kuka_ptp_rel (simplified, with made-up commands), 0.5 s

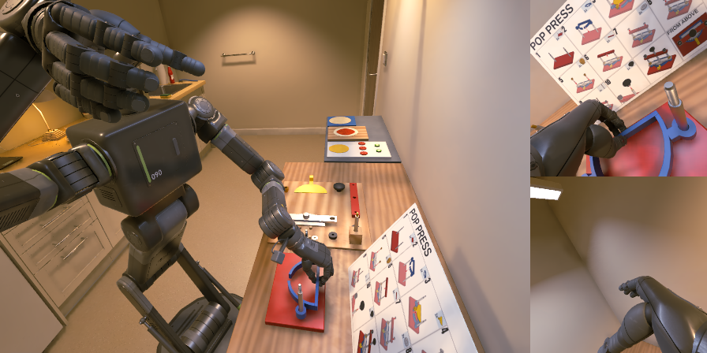R joints 116 54 -62 111 -132 96 -59, 492 -273 685, 85 35 -39, 45 -88 18, 96, tips 15 -12 123, 21 106 124, 4 106 125, -13 107 122, -28 104 102. L joints 41 14 -60 90 5 -89 74, 504 50 48, 2 -1 -100, -95 -31 -2, 1, tips 15 -39 124, 24 -55 125, 6 -56 125, -10 -43 55, -22 -42 51. Torso joints 382. Base. Camera 693 -460 716, -47 73 -50, 87 49 -10

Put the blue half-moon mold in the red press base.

L: PTP_REL {A1 -0.47, A2 0.03, A3 -0.09, A4 -0.63, A5 -0.39, A6 0.90, A7 0.14}
L: GRIP(0.0)
L: SET_thumb({thumb_x -6.8, thumb_y 44.2, thumb_z 29.1})
L: SET_index({index_x 6.3, index_y -26.9, index_z 15.9})
L: SET_middle({middle_x 2.5, middle_y -22.9, middle_z 16.0})
